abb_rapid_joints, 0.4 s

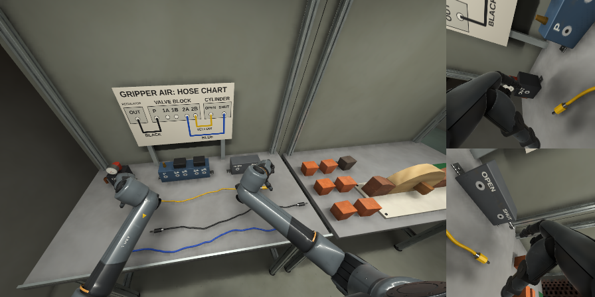R joints 11 29 -32 106 -28 -90 40, 548 -306 105, 1 -61 -80, 95 -25 20, 71, tips 17 -13 122, 29 105 124, 6 44 75, -13 40 67. L joints 7 22 -19 103 -31 -76 26, 576 339 107, 8 60 -80, -97 -14 -21, 71, tips 17 13 122, 29 -105 123, 6 -44 75, -13 -40 67. Torso joints 736. Base. Camera 134 -15 651, 76 -13 -64, -17 -99 0
T_ROB_R: MoveAbsJ [10.5,29.4,-31.9,105.7,-28.3,-90.4,40.2], vmax, fine, tool0;
T_ROB_R: g_MoveTo 70.9;
T_ROB_R: Set_thumb [16.9,-12.9,121.9];
T_ROB_R: Set_index [29.0,104.9,123.5];
T_ROB_R: Set_middle [5.6,43.9,74.8];
T_ROB_R: Set_ring [-13.1,40.2,66.6];
T_ROB_L: MoveAbsJ [7.1,21.5,-19.4,102.9,-30.8,-76.0,26.3], vmax, fine, tool0;
T_ROB_L: g_MoveTo 71.0;
T_ROB_L: Set_thumb [16.9,12.9,121.9];
T_ROB_L: Set_index [29.0,-105.0,123.5];
T_ROB_L: Set_middle [5.6,-44.2,75.1];
T_ROB_L: Set_ring [-13.1,-39.9,67.2];
Set_torso [735.7];
Set_base [0.0,0.0,0.0];

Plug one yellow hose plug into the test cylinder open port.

T_ROB_R: MoveAbsJ [10.5,28.2,-32.8,101.6,-29.7,-88.7,43.0], vmax, fine, tool0;
T_ROB_R: g_MoveTo 53.8;
T_ROB_R: Set_thumb [16.9,-2.1,124.0];
T_ROB_R: Set_index [27.9,88.4,123.7];
T_ROB_R: Set_middle [5.6,43.3,75.3];
T_ROB_R: Set_ring [-13.0,40.1,66.8];
T_ROB_L: MoveAbsJ [7.0,20.7,-20.3,98.8,-32.5,-73.4,29.4], vmax, fine, tool0;
T_ROB_L: g_MoveTo 54.0;
T_ROB_L: Set_thumb [16.9,2.1,124.0];
T_ROB_L: Set_index [27.9,-88.5,123.7];
T_ROB_L: Set_middle [5.6,-43.7,75.9];
T_ROB_L: Set_ring [-13.2,-39.5,67.8];
Set_base [0.1,0.0,0.0];
